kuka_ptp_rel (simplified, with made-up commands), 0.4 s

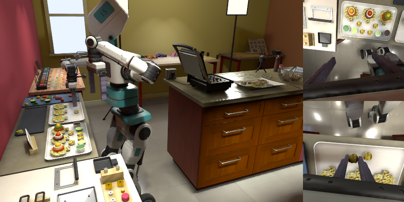R joints 79 53 -82 137 -95 95 102, 305 -183 57, 0 -1 -100, 32 95 -1, 34. L joints 127 72 -91 115 -63 116 -131, 330 340 277, 0 0 -100, 0 -100 0, 128. Torso joints 364. Base. Camera 749 1414 648, -54 -77 -34, -82 57 0

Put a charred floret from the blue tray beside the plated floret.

R: PTP_REL {A1 -0.43, A2 0.01, A3 -0.10, A4 0.06, A5 -0.36, A6 -0.39, A7 0.79}
R: GRIP(32.7)
